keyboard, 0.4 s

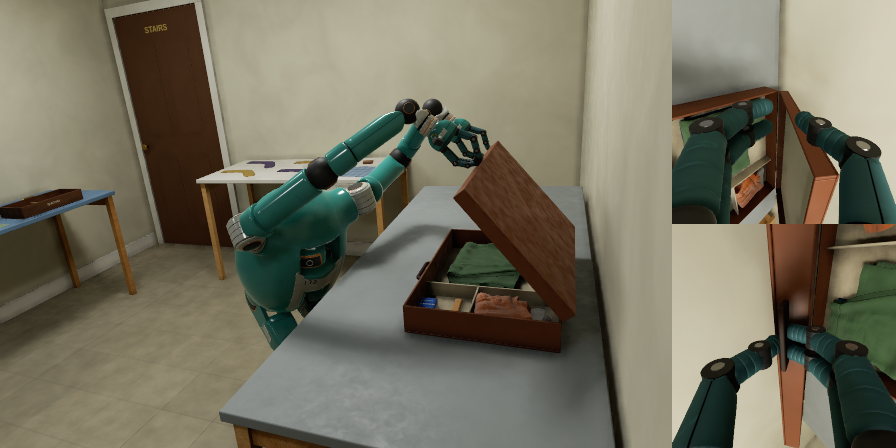R 365 302 1375, 76 61 -24, -56 79 23, 1, tips 0 -9 145, 12 10 146, -12 9 146. L 486 358 1738, 68 67 -30, 61 -75 -27, 21, tips 0 19 145, 12 -19 147, -12 -18 147. Base. Camera 1506, -3 31 95, 99 10 0

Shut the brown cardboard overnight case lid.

R> a17 f15 w7 k1 l2 x1
